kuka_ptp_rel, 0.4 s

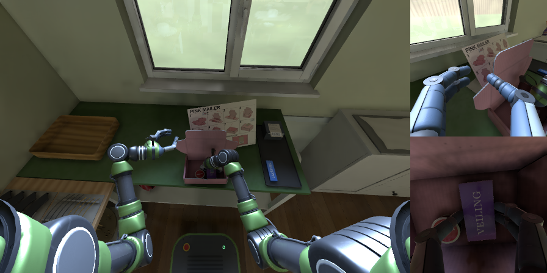R joints -17 2 98 35 -78 102, 507 -35 27, 21 -1 -98, -1 -100 0, 54, tips 0 -35 145, 12 35 147, -12 36 147. L joints 20 0 114 79 -102 23, 562 161 272, 79 -57 -20, -60 -78 -16, 29, tips 0 24 145, 12 -23 147, -12 -23 147. Torso joints 616. Base. Head 0 52. Camera 108 1 855, 61 0 -79, 0 -100 0

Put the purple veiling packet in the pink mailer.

R: PTP_REL {A1 0.19, A2 1.23, A3 8.28, A4 -0.67, A5 -7.93, A6 5.32}
R: GRIP(72.0)
R: SET_thumb({thumb_x 0.0, thumb_y -9.1, thumb_z 0.1})
R: SET_index({index_x 0.0, index_y 7.4, index_z 0.1})
R: SET_middle({middle_x 0.0, middle_y 7.3, middle_z 0.1})
L: GRIP(30.0)
